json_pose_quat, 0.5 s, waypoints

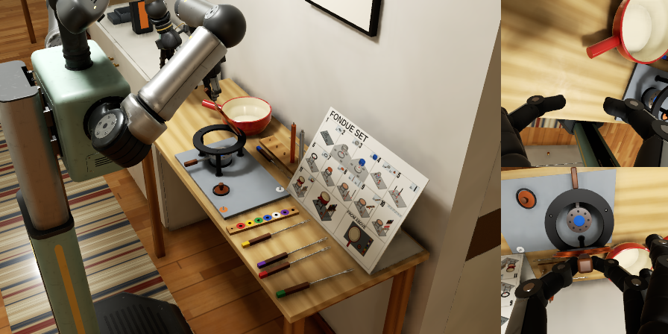R 449 74 276, 11 7 -99, 0 100 7, 8, tips 0 -13 144, 23 78 145, 0 12 146, -23 77 145. L 492 424 205, 23 -23 -94, 21 -94 28, 40, tips 0 30 129, 23 -102 129, 0 -28 131, -23 -99 132. Base. Camera -196 -1363 1135, 39 71 -59, 88 -48 -1
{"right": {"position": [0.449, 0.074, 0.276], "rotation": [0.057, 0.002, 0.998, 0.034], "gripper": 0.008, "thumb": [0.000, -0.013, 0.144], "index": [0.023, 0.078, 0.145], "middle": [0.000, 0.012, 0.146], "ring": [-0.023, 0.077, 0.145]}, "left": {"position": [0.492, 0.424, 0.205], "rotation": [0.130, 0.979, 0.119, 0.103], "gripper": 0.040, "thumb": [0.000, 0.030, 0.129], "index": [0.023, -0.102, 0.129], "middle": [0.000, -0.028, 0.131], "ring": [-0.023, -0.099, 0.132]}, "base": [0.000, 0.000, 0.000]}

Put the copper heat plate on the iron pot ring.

{"right": {"position": [0.396, 0.074, 0.234], "rotation": [0.053, 0.002, 0.998, 0.032], "gripper": 0.000, "thumb": [0.000, -0.005, 0.141], "index": [0.023, 0.077, 0.145], "middle": [0.000, -0.005, 0.138]}, "left": {"position": [0.492, 0.424, 0.204], "rotation": [0.131, 0.979, 0.119, 0.102], "ring": [-0.023, -0.104, 0.128]}}
